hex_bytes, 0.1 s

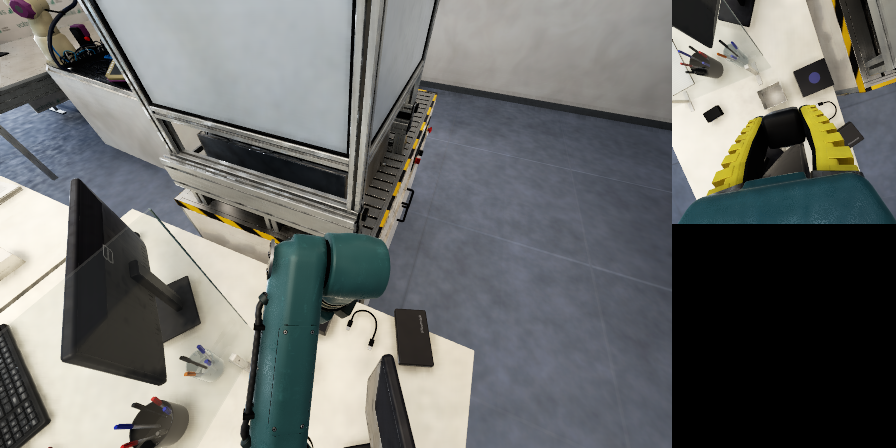R -50 476 184, -30 94 17, 49 0 87, 41. Base. Camera 934, 0 78 63, 100 0 0

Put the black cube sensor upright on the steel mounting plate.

800800800800800800C1293A80F7B1
